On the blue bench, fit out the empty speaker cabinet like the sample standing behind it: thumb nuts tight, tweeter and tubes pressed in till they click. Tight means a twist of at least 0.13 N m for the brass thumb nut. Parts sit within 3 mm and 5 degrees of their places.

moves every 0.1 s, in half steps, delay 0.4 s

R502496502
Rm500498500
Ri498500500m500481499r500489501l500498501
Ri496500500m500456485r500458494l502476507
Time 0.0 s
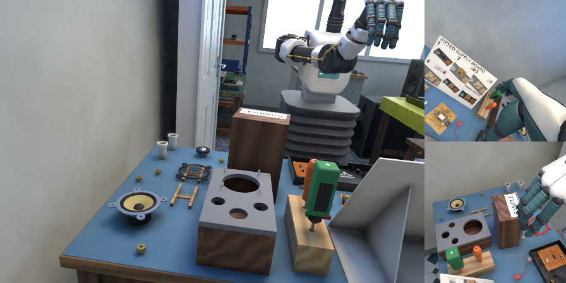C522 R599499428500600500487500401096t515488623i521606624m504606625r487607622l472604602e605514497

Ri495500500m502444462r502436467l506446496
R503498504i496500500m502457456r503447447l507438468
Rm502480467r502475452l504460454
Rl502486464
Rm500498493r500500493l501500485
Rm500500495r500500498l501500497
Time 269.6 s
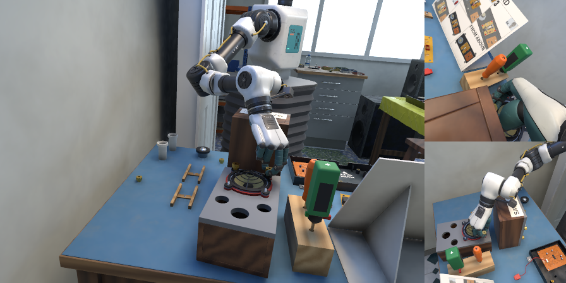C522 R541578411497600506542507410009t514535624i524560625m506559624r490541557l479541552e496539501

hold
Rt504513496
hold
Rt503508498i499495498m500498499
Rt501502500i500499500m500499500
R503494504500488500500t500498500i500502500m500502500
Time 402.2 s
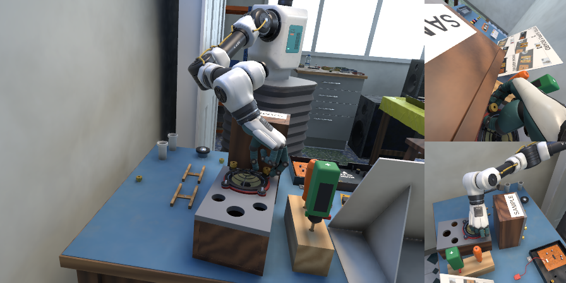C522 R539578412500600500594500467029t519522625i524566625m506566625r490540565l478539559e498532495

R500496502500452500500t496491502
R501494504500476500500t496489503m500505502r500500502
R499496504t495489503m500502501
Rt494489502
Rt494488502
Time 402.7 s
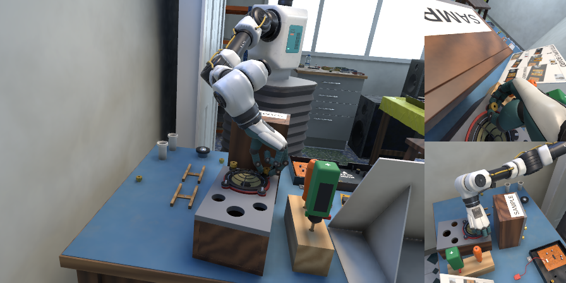C522 R539579411500600500600500502011t518536622i524563625m507562624r490540564l479539558e511532487

Rt497494501i500496500m500494499
R498498500t498495501
R500498498t498496501m500494500
R500498500500502500500i500496500m499500500
Ri500501500m499500500
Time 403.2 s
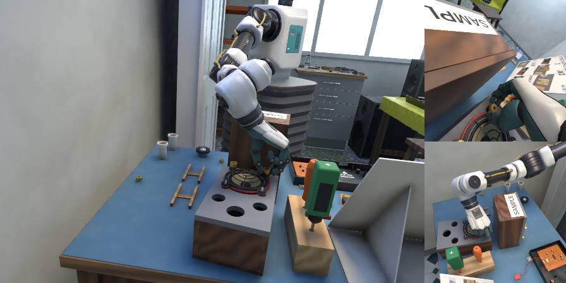C522 R539578412500600500599500512017t517534623i524565625m507566626r490540566l479539560e515531484

Rt499512496i499493497m499493496r500500499l500500499
R498498500498514502500t501529487i497485494m499484492r500500497l500500497
R498498500498536502500t504541476i496477490m499478488l501500497
R500496502498556500500r500500497
R500494502498566500500i496476489r500500497l501501498
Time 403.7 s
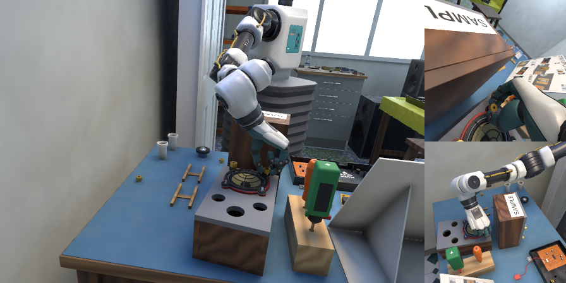C522 R539578411500600501599500512012t518534623i524561625m506561625r490540566l479539560e515530484

R500496502500558500500l500500498
R501496504500534498500t508537478r500500497l500500498
Rt507532482i493479491m499490495r500500497l500500498
R505494507t507527486i492482493m500499501l500501498
Rt507523489i493483493m500503502r500501497l500501498
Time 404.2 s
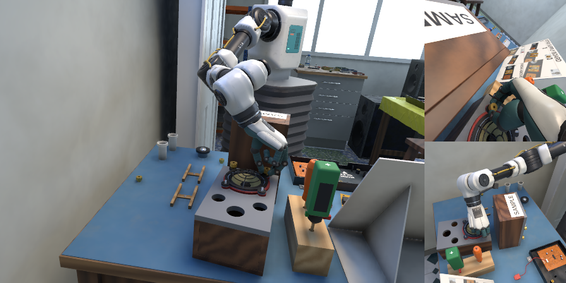C522 R539579411499600500598501482007t514538622i522561625m507558624r490540562l479540556e504533491

Rt506518493i497486495r500501499
Rt502507497i499494498m500501500r499500500l500499500
Rt500499500i501500500m500499499r500499501l500499501
Rt500497500i501502500m500501499r500499501
Rt499495500i500504500m500504500
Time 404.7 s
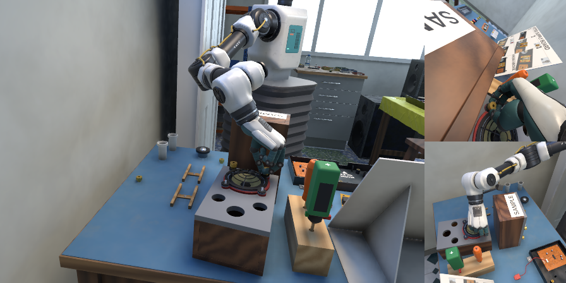C522 R538579411500600500595500468001t514539622i524563626m506549621r491540558l479540553e498532494

Rt500492501i499505499m501512502r500500502l500500502
Rt500489502i499503499m501516504r500501505
Rt500488504i499499500m501519506r500500505
Rt501489503m501512504r500501503l500500502
Rt501490502m500502501r500500502
Rt500492502m500497500r500500502
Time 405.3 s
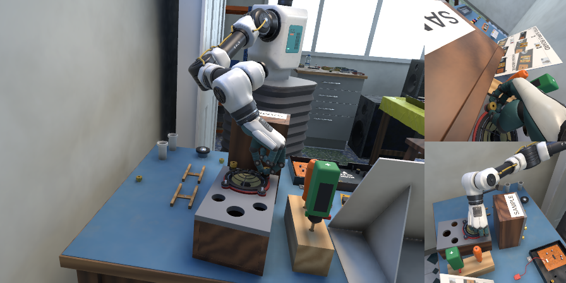C522 R538579411500600500595500468008t515537621i525567626m505552620r491539559l478540554e498532494

Rl501500502
Rt497496501
Rt496497500m500499500
R500498500500490502500t496501500i500499500m500499500l500500502
R498498500500466502500t496502500
